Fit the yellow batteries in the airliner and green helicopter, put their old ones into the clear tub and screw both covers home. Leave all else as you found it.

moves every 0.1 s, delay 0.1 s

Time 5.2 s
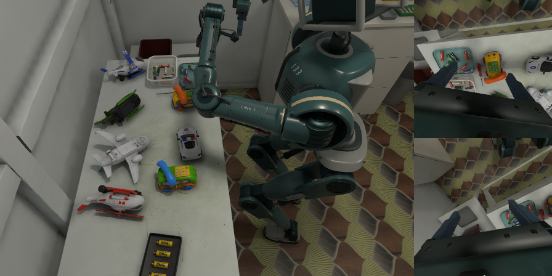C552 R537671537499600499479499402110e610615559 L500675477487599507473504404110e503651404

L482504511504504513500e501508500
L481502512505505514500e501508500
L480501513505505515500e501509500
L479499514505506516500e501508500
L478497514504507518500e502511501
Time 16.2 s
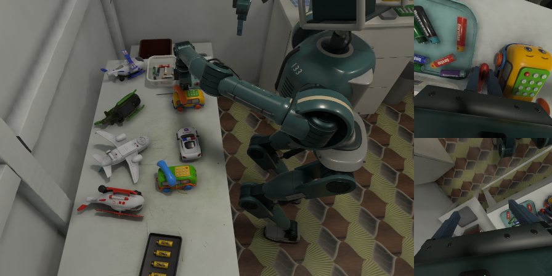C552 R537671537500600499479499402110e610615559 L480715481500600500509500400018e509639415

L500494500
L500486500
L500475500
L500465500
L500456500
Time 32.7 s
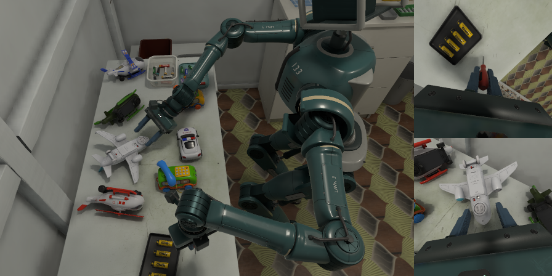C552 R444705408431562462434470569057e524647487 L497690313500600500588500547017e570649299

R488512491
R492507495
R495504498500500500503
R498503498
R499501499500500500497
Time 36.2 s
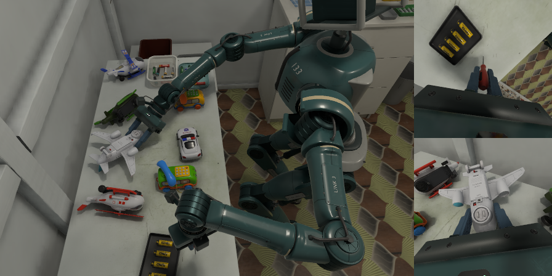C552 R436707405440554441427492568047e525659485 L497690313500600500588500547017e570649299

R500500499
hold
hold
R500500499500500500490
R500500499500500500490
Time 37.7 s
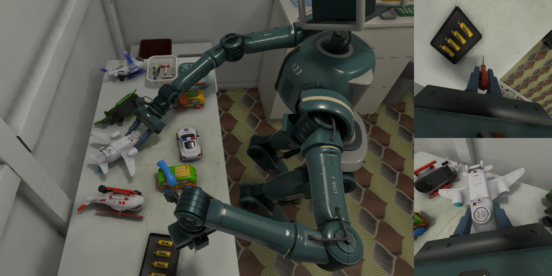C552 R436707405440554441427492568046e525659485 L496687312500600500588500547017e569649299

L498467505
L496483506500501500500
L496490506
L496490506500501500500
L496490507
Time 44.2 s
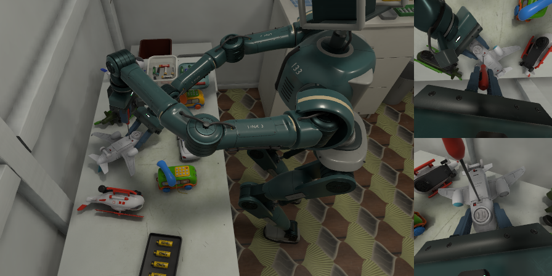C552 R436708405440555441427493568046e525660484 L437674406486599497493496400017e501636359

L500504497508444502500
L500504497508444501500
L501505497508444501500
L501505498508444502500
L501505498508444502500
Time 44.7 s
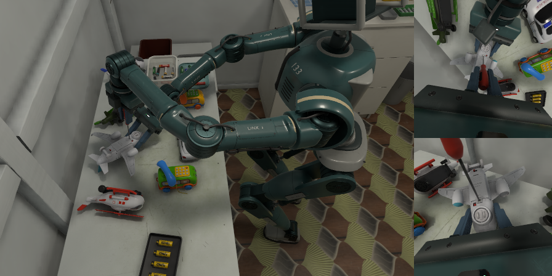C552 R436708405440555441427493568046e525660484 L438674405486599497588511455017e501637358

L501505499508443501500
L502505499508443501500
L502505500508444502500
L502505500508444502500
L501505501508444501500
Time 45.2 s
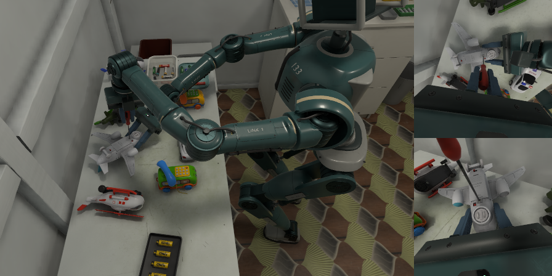C552 R436708405440555441427493568046e525660484 L439674405486599498581513557017e501638357

L500505501508444501500
L500505501507444501500
L500505502507443501500
L500505502508443501500
L499505501508444502500
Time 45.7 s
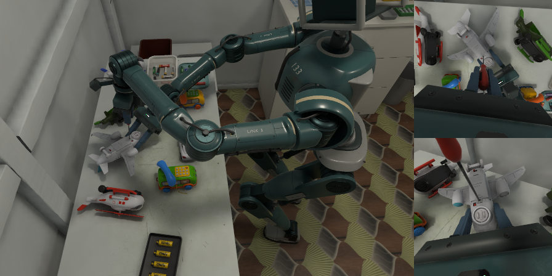C552 R436708405440555441427493568046e525660484 L440674406486599497498503600017e501639358

L499505501508445502500
L498504501508444501500
L498504501508444501500
L498504501508444501500
L497504500508443501500
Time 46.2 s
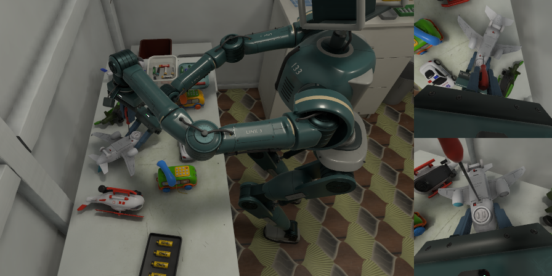C552 R436708405441555441427493568046e525660484 L439674407486599498408488537017e500641360

L497504500508443501500
L498504500507448501500
L499499499504468501500
L501495499501492500500
L502495500497521500500
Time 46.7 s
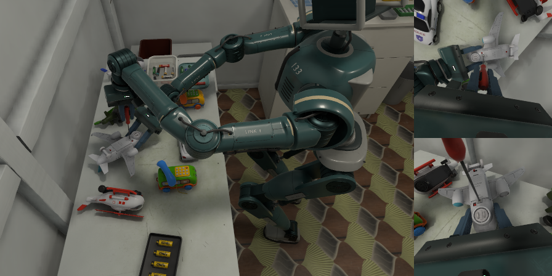C552 R436707404440555441427493567046e525660484 L438673407486599497411486457017e500642361

L502498501494544499500
L502500500492554498500
L502500499492555498500
L502499499492555499500
L502499499492555499500
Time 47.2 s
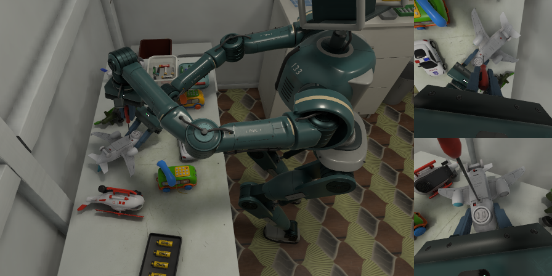C552 R436707405440555441427493568046e525660484 L439673407486599497410489543017e500640360

L502500498492555499500
L501500498492555499500
L500500498492555499500
L500500498492555498500
L500500498492555498500
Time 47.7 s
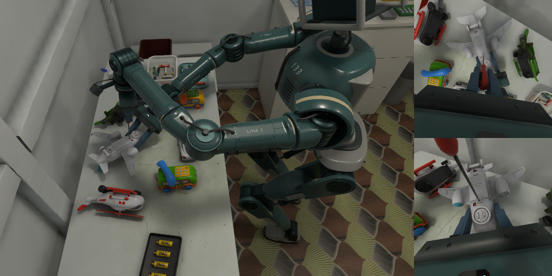C552 R436707405440555441427493568046e525660484 L440673406486599497484501599017e501639358

L500499498492555499500
L499499498492555499500
L498499498492556499500
L498500499492556498500
L498500499492555498500
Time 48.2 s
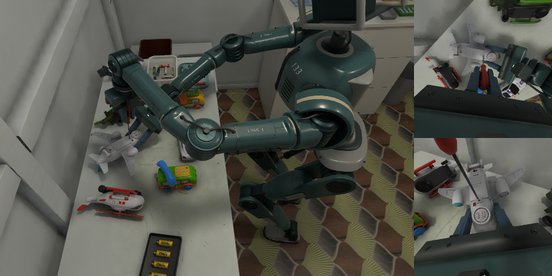C552 R436707405440555441427493568046e525660484 L439673405486599497584514552017e501637358

L498499500492556499500
L498499500492555499500
L498499501492555499500
L498499502492555499500
L499500501492556499500
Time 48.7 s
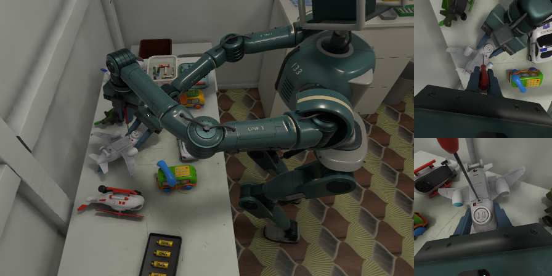C552 R436707405440555441427493568046e525660484 L438672405486599497586511450017e501636359

L499500501492556498500
L499500502492555498500
L500500503492555499500
L500500503492555499500
L501499502492552499500
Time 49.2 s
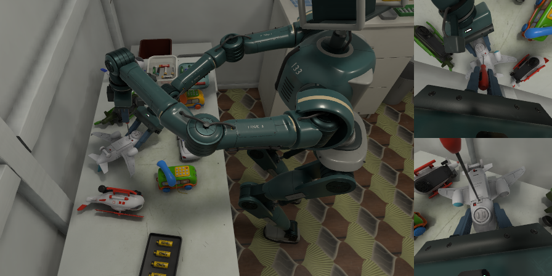C552 R436707405440555441427493568046e525660484 L438672406486599497497497400017e501635360

L501500501495532500500
L500500500
hold
L500500500500500500500
hold
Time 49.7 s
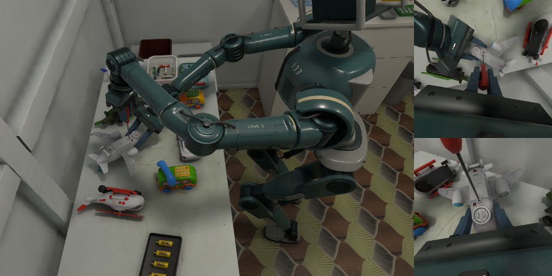C552 R436707405440555441427493568046e525660484 L438672406485599497459492409017e501635359

hold
L500502501
L500505501
L500507501
L499507500500496500500
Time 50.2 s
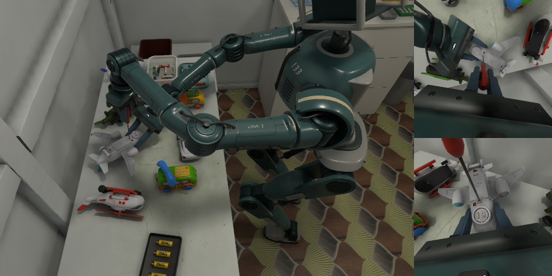C552 R436708405441555441427493568046e525660484 L438674407485599497459492409017e501636359

R500498499499500501500 L499505498503477500500
L499505497507456501500
L500504497508446501500
L500504498508444501500
L500504498509444501500
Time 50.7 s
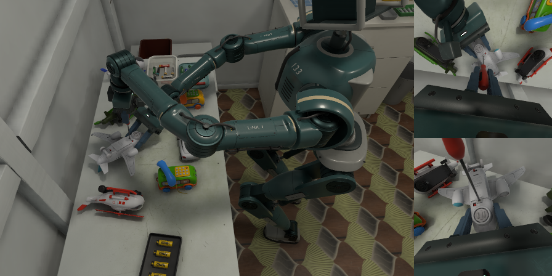C552 R436708405440555441427493568046e525660484 L437674406486599497514499401017e501636359

L501505498509445501500
L501505498509444502500
L501505499509444502500
L501505499509444501500
L502505500509444501500
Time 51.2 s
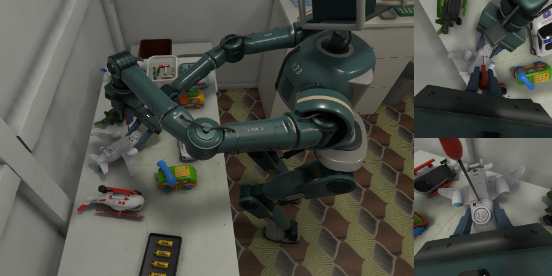C552 R436708405440555441427493568046e525660484 L438674405485599498596514475017e501638358

L502505500509444501500
L502505501509444501500
L501505501508444501500
L501505502508445502500
L501505502509444502500
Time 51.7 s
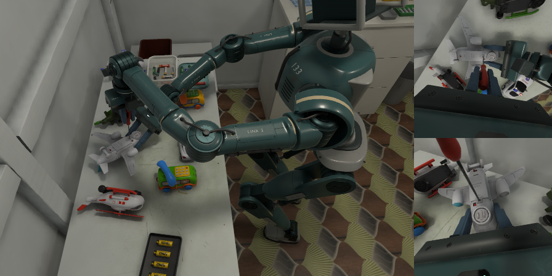C552 R436708405440555441427493568046e525660484 L439674406485599497567512573017e501639357

L501505501509444501500
L500505502509444501500
L500505502508444501500
L499505502508444501500
L499505502509444501500
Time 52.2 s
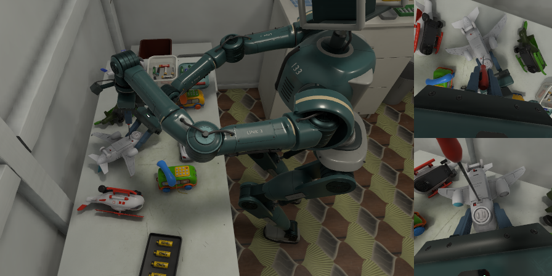C552 R436708405440555441427493568046e525660484 L439675407485599497468498595017e500641359

L499504502509444501500
L498504502509444501500
L498505501509445501500
L498505501509445501500
L498504500509444501500
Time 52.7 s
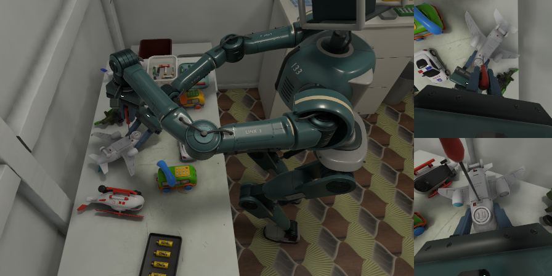C552 R436708405440555441427493568046e525660484 L439674407485599496405487527017e500642360

L498503500508447501500
L499499500505467501500
L501495501502493501500
L502496501498522500500
L502498501494544498500
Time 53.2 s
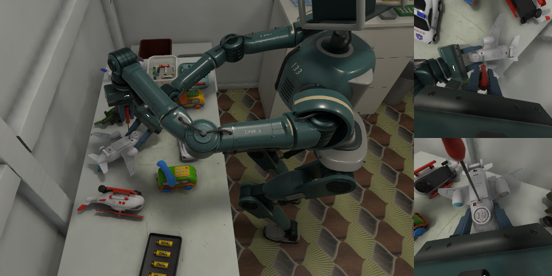C552 R436707404440554441427493568046e525660484 L438673407485599496410485459017e500642361

L502499500492553498500
L502499500492555499500
L502500499492555499500
L502500498492555499500
L502500498492555499500
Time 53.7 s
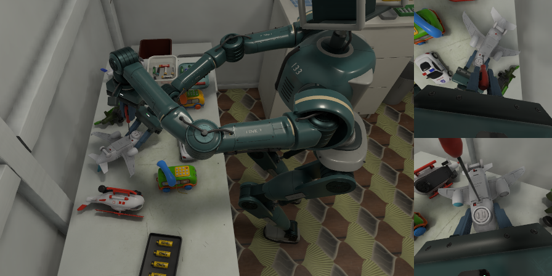C552 R436707405440554441427493568046e525660484 L439673407485599497416489553017e500641360

L501500498491555499500
L500500498491555499500
L500499498492554499500
L500499498492555499500
L499500498492556499500
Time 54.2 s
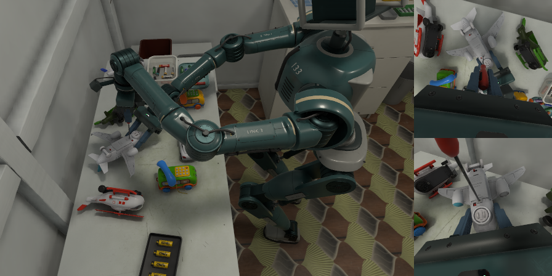C552 R436707405440554441427493568046e525660484 L440673406485599497515505599017e501639357

L499500499492555499500
L499499499492555499500
L498499499491556499500
L498500499491555499500
L498500500492555499500
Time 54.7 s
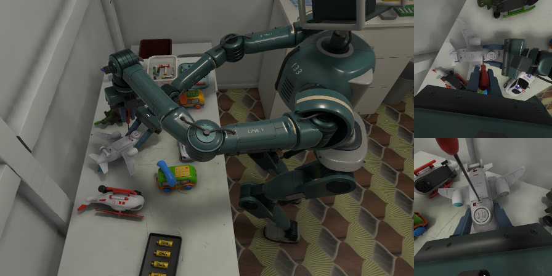C552 R436707405440554441427493568046e525660484 L439673405485599498593515532017e501638357

L498499500492555499500
L499499501491555499500
L499500501491555499500
L498500501491555498500
L499499502491556498500
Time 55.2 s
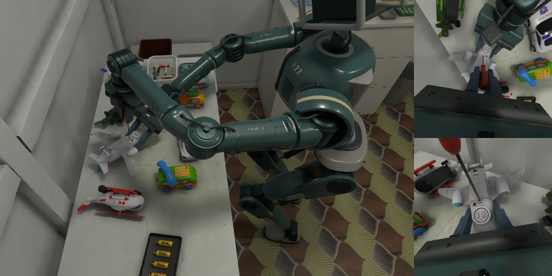C552 R436707405440554441427493568046e525660484 L438673406485599498580511441017e501637358

L500499502492556499500
L500500502492555499500
L500500502492555499500
L500500502492551499500
L500500501495532499500
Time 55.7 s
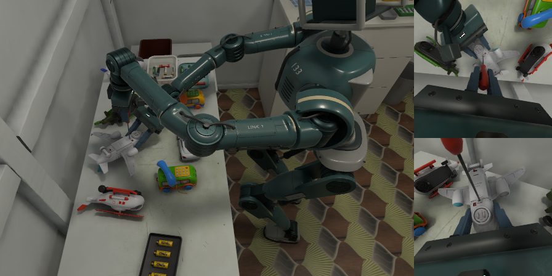C552 R436707405440554441427493568046e525660484 L438673407486599498477494403017e501635360

L500500501498511500500
hold
hold
L501501499
L501503499
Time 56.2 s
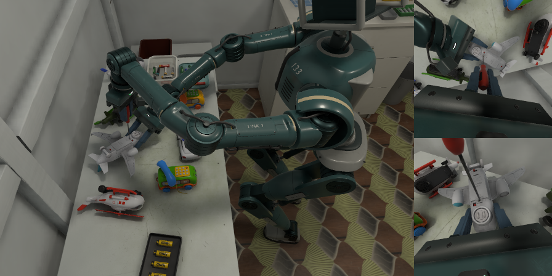C552 R436707405440554441427493568046e525660484 L438673407486599497459491409017e501635359

L500505499
L499505499501496500500
L499504499504477500500
L499503498506456501500
L500502498507446501500
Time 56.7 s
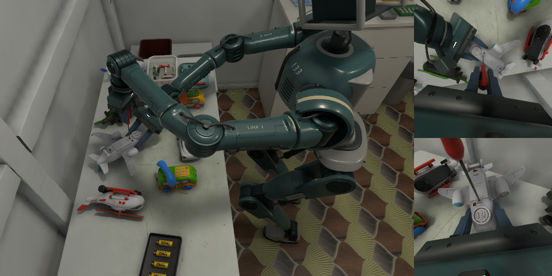C552 R436708405440555441427493568046e525660484 L438674406486599498482495402017e501636359

L500502498508444502500
L501502497509444502500
L501502497509444502500
L501503498508444501500
L501503499508444501500
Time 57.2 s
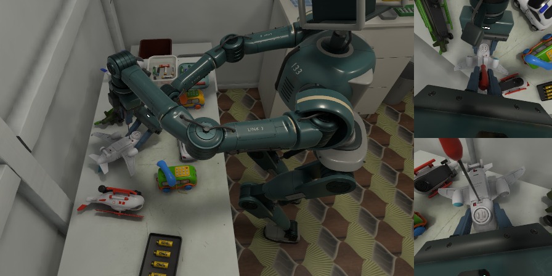C552 R436708405440555441427493568046e525660484 L438674405485599498570509429017e501637358

L502503499508444501500
L502503499508444501500
L502503499508444501500
L502503500508443501500
L502503500508444501500
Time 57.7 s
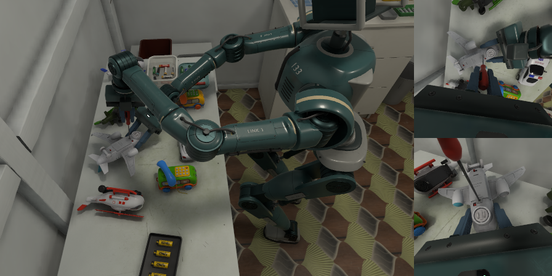C552 R436708405441555441427493568046e525660484 L439674405485599498591514538017e501639357

L502503501508444501500
L502503501508444501500
L501503501508444501500
L501503502508444501500
L501503502508444501500
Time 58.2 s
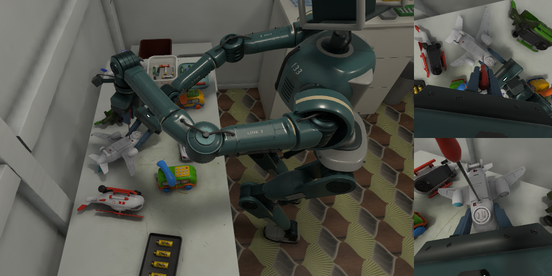C552 R436708405440555441427493568046e525660484 L440674406485599498509504599017e501640357

L500503502508444500500
L499503501508444500500
L499503501508444501500
L499503501508444501500
L499503501508444501500
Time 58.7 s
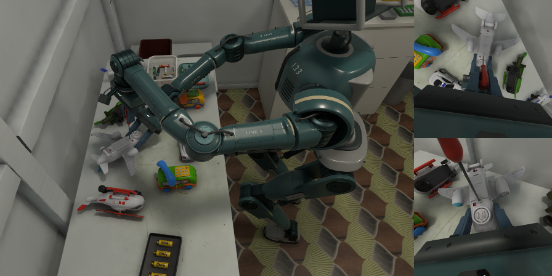C552 R436708405440555441427493568046e525660484 L439674407485599497418489556017e500642359

L499503501509444501500
L498503500509444501500
L498502500508448500500
L500497500505467500500
L502493500501492500500
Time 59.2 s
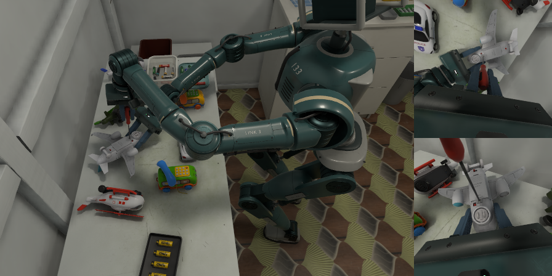C552 R436708405440555441427493568046e525660484 L438674407486599497409485461017e500643361

L503494500497522499500
L502497500494545498500
L502499500492553499500
L502500500492554499500
L502500499492555499500
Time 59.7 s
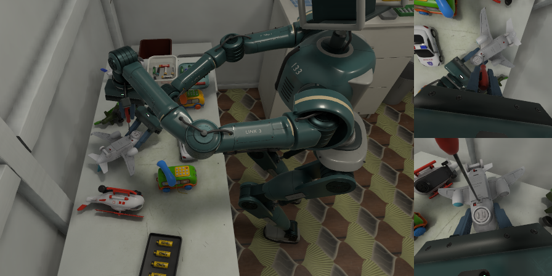C552 R436707405440554441427493568046e525660484 L439672407486599497402486513017e500641360

L501500499492555499500
L501500499492555499500
L501500498491555499500
L501499497491555499500
L500499498492555498500
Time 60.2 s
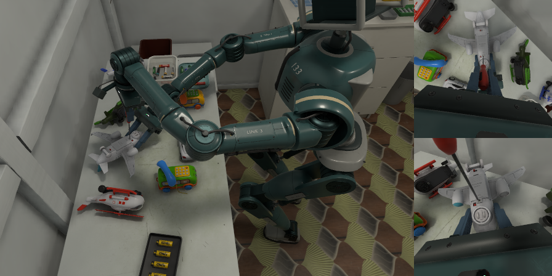C552 R436707405440554441427493568046e525660484 L440672406485599497473499596017e501639358

L500500498492555498500
L499500498492555499500
L499499498492555499500
L499499499492556499500
L498500499492556499500
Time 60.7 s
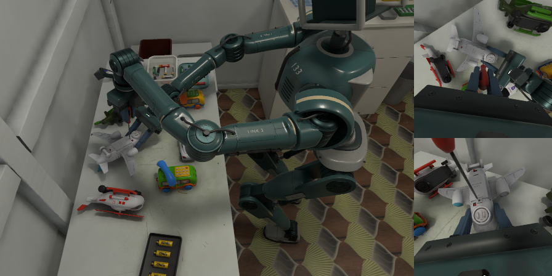C552 R436707405440554441427493568046e525660484 L440672405485599497571512569017e501638357

L498500499491555499500
L498499500491555499500
L498499501492555498500
L498500501492555498500
L499500501492556499500
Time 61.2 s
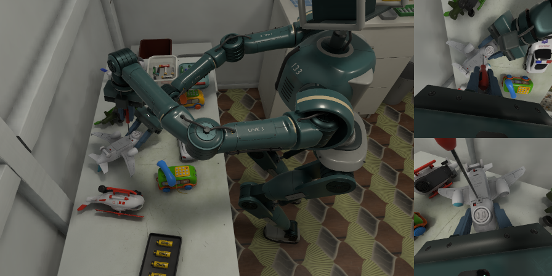C552 R436707405440554441427493568046e525660484 L439672405486599498594513469017e501637358

L499499501492555499500
L499499501491555499500
L499500502491555499500
L500500502492555499500
L500500502492555498500
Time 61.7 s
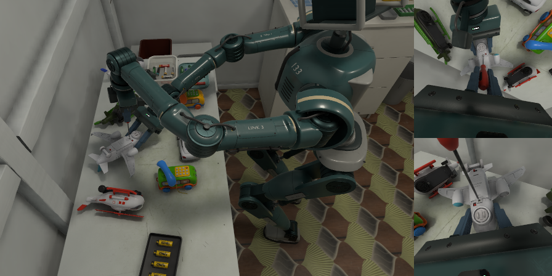C552 R436707405440554441427493568046e525660484 L438672406486599497518500402017e501635359

L500500502492551499500
L501500502495532499500
L501499500498511500500
hold
L500500500500500500500
